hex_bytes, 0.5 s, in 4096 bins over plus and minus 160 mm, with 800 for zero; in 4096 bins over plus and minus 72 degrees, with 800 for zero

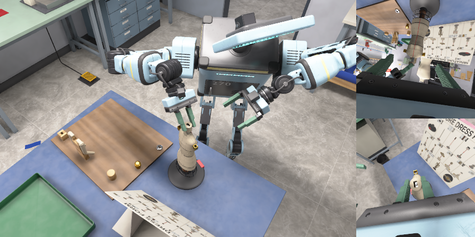R 34 743 595, 32 76 -56, -85 -2 -52, 28. L 208 759 660, -83 47 -30, 34 1 -94, 110. Base. Camera 1092, 0 76 65, 100 0 0

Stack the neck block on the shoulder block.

7867FD894800800800CC0800800800800800800000800800800
